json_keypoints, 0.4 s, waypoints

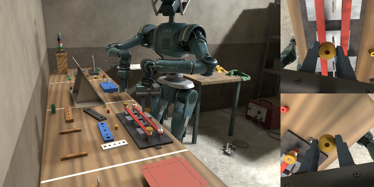R 429 28 975, 2 1 -100, -80 -60 -2, 29. L 507 358 968, -1 0 -100, 86 -51 -1, 29. Base. Camera 1101 1099 1344, -57 -77 -30, -81 59 1
{"right": {"points": [426.7, 26.3, 1095.1, 448.6, 42.8, 975.7, 409.5, 13.3, 974.5]}, "left": {"points": [508.6, 357.4, 1088.1, 528.3, 345.2, 967.8, 486.4, 370.1, 968.3]}, "base": [0.0, 0.0, 0.000]}

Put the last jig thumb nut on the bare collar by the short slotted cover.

{"right": {"points": [426.9, 26.1, 1095.2, 437.3, 33.8, 975.5, 421.3, 21.8, 975.0]}, "left": {"points": [508.8, 357.2, 1088.1, 516.1, 352.3, 968.0, 498.9, 362.5, 968.2]}, "base": [18.6, 53.1, 0.115]}
